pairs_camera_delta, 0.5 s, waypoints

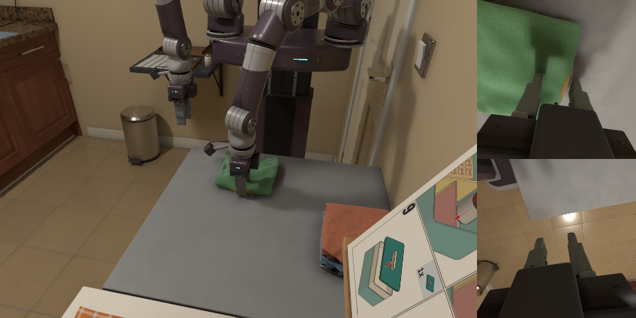R -174 -130 1091, -1 84 55, -22 53 -82, 34. L 14 73 996, 3 76 65, -22 64 -73, 43. Base. Camera 1424, 1 -84 -54

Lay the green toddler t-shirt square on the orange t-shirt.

L: position x=+0 y=+8 z=+5 rotation rx=-0.1 ry=+0.0 rz=+0.1 | base forward=+0 left=+0 turn_left=+0.0
